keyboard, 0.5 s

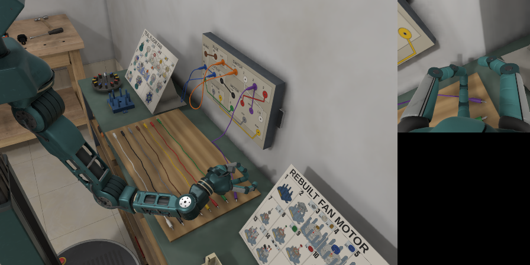R 180 800 738, 87 27 40, 3 79 -61, 24, tips 0 -3 144, 35 20 153, -14 8 153. Base. Camera 1766, 1 63 77, 100 -2 0

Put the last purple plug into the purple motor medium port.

> a8 f14 w4 k4 e6 j18 z6 thumb 0 -7 6
